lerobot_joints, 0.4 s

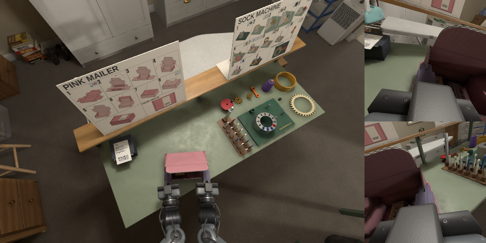R joints -23 13 -53 82 58 16 25, 309 -112 113, 98 -1 -19, -3 -100 -7, 2. L joints -27 -1 -44 77 55 24 17, 298 72 112, 97 13 -20, 15 -99 6, 2. Torso joints 716. Base. Head 0 68. Camera 217 0 944, 37 0 -93, 0 -100 0
{"right_j1.pos": -22.7, "right_j2.pos": 13.1, "right_j3.pos": -53.0, "right_j4.pos": 81.7, "right_j5.pos": 58.0, "right_j6.pos": 15.6, "right_j7.pos": 24.9, "right_grip.pos": 2, "left_j1.pos": -27.4, "left_j2.pos": -1.3, "left_j3.pos": -44.0, "left_j4.pos": 76.6, "left_j5.pos": 55.5, "left_j6.pos": 24.0, "left_j7.pos": 17.5, "left_grip.pos": 2, "t1.pos": 716.1, "forward.pos": 0.0, "left.pos": 0.0, "turn_left.pos": 0.0, "pan.pos": 0.0, "tilt.pos": 68.0}

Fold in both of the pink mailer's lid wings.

{"right_j1.pos": -22.8, "right_j2.pos": 13.2, "right_j3.pos": -53.0, "right_j4.pos": 82.0, "right_j5.pos": 58.0, "right_j6.pos": 15.3, "right_j7.pos": 24.5, "right_grip.pos": 0, "left_j1.pos": -27.3, "left_j2.pos": -1.3, "left_j3.pos": -44.0, "left_j4.pos": 76.5, "left_j5.pos": 55.4, "left_j6.pos": 24.1, "left_j7.pos": 17.6, "left_grip.pos": 26, "t1.pos": 716.1, "forward.pos": 0.0, "left.pos": -0.1, "turn_left.pos": 0.0, "pan.pos": 0.1, "tilt.pos": 68.0}
